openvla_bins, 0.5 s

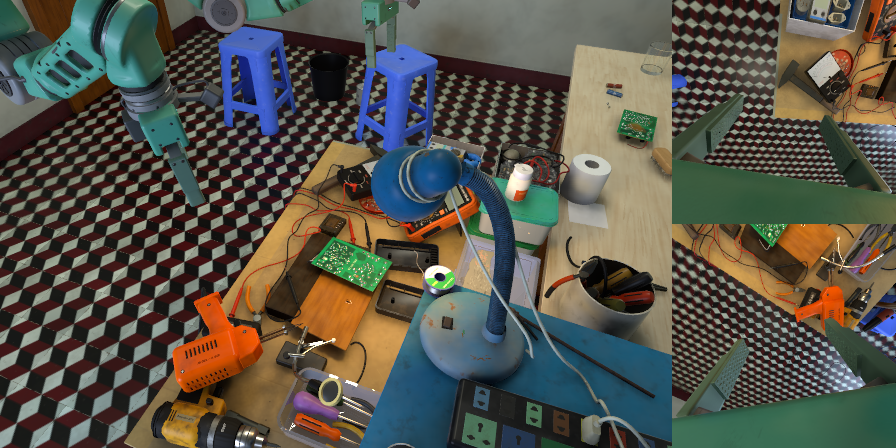R -234 -78 728, 10 65 76, 42 66 -62, 104. L 118 -435 1193, 9 77 63, -50 58 -64, 104. Base. Camera 831, 0 -71 -70

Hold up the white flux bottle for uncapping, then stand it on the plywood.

128 128 128 128 128 128 255 128 128 128 128 128 128 255 128 82 113
